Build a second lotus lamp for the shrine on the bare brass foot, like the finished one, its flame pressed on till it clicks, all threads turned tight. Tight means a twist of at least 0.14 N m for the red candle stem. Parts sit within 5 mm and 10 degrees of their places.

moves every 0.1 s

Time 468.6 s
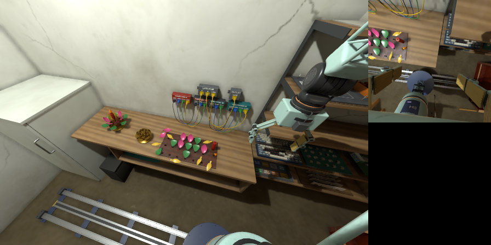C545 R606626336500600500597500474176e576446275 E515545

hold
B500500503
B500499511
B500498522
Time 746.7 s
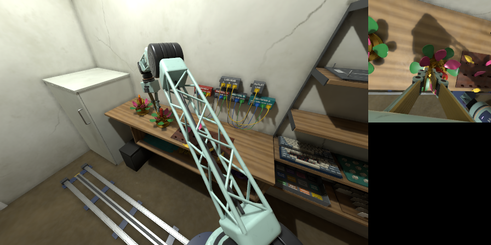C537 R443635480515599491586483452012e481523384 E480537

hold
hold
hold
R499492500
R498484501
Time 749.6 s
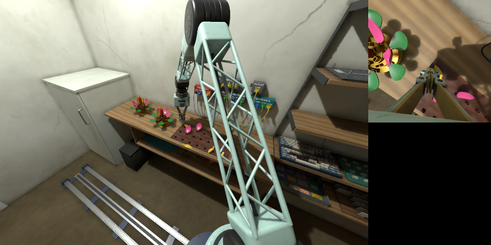C537 R496655465500600500600500502000e517495376 E480537

hold
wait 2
R500501500
R500504500
R500506500
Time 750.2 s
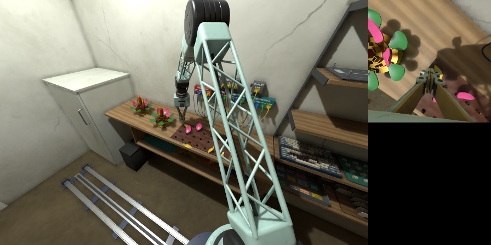C537 R496656465500600500600500502000e517496376 E480537

R500506500
R500505500
R500506500
R500506500
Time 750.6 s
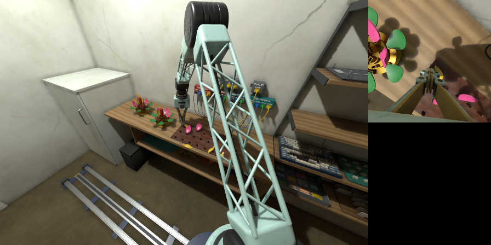C537 R496659465500600500600500502000e516497377 E480537

R500506500
R500506500
R500506500
R500506500
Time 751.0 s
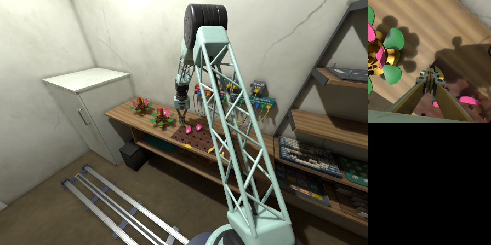C537 R496661465500600500600500502000e516498378 E480537

R500505500
R500504500
R500502500
hold
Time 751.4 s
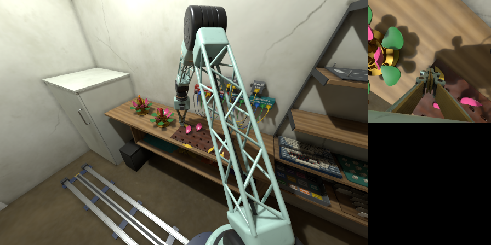C537 R496662465500600500600500502000e516499379 E480537

R502501500
R504500500
R506500500
R506500500
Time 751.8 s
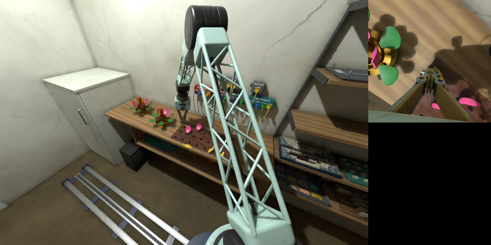C537 R498662465500600500600500502000e517499379 E480537

R506500500
R506500500
R506500500
R506500500
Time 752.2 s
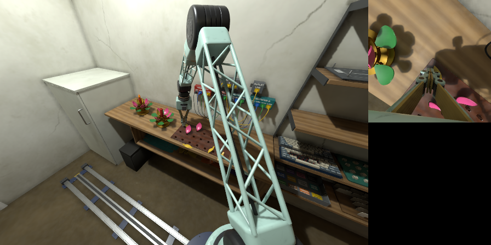C537 R500662465500600500600500502000e518498379 E480537

R506500500
R506500500
R506500500
R506500500
